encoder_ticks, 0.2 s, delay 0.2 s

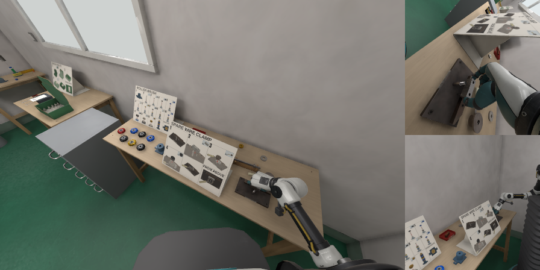R joints -16 33 113 49 -56 -56, 372 -308 62, 27 -17 -95, 53 85 0, 33, tips 15 14 124, 15 79 125, 6 45 63, -10 43 56, -22 42 51. Torso joints 440. Base. Camera 72 -9 765, 70 -4 -71, -6 -100 0
1865,2421,3338,2600,1406,1406,33,15,14,124,15,79,125,6,45,63,-10,43,56,-22,42,51,440,0,0,2048

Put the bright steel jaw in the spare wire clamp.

1866,2413,3329,2599,1409,1396,18,16,37,120,17,56,121,6,45,63,-10,42,56,-22,42,51,440,0,0,2048
